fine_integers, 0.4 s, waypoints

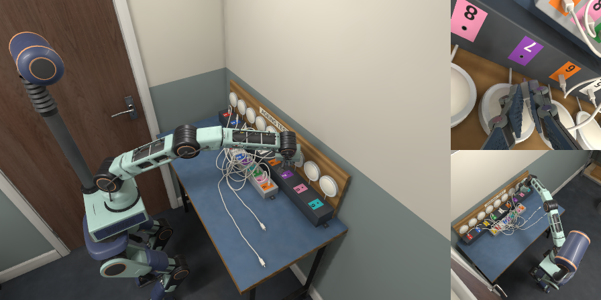R 745 -204 172, 42 35 -84, -74 66 -10, 11. Base. Camera 117 -855 1024, 32 67 -66, 89 -46 -4
74503,-20407,17193,-10908,23329,1893,1085,0,0,0

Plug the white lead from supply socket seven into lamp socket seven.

75184,-20773,12948,-9439,22900,3501,585,-4,-7,0
